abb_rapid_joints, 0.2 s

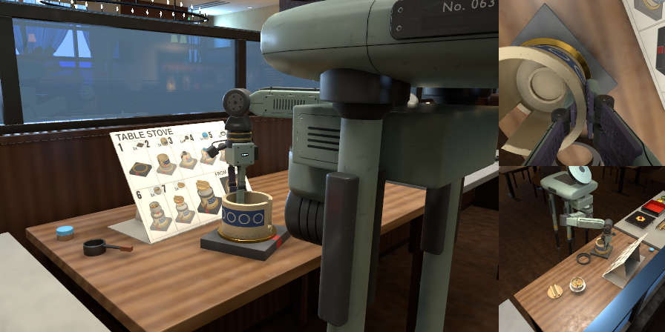R joints 84 111 -78 115 114 -91 147, 610 -159 99, -1 1 -100, 92 -40 -2, 9. Torso joints 551. Base. Camera -129 528 396, 70 -68 -21, -70 -72 0
MoveAbsJ [84.3,110.6,-78.4,114.8,114.5,-91.5,146.6], vmax, fine, tool0;
g_MoveTo 8.8;
Set_torso [550.8];
Set_base [0.0,0.0,0.0];

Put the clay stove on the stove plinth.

MoveAbsJ [84.0,110.2,-79.0,114.6,114.4,-91.5,146.5], vmax, fine, tool0;
g_MoveTo 0.3;
Set_base [-0.1,-0.1,0.0];
